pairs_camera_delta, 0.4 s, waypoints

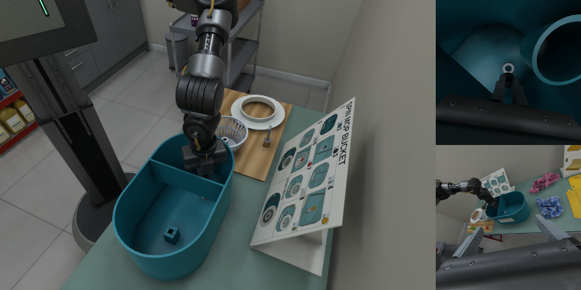R -466 -27 357, 83 34 44, -15 90 -42, 110. L -36 89 732, 0 67 74, 97 -19 17, 14. Base. Camera 705, 0 -68 -74

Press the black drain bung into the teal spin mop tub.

R: position x=+0 y=+0 z=+0 | L: position x=+0 y=+33 z=+36 rotation rx=-0.1 ry=+0.1 rz=+0.0 grip=-14 | base forward=+0 left=+0 turn_left=+0.0
